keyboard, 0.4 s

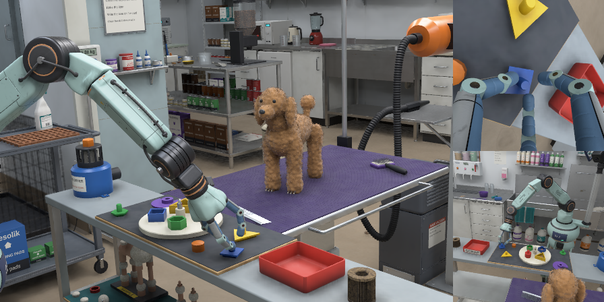R -17 543 1343, 47 86 20, 73 -25 -63, 32, tips 0 -24 147, 20 12 147, -21 12 147. Base. Camera 597, -1 24 97, 100 5 0

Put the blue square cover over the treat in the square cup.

> d3 f5 w2
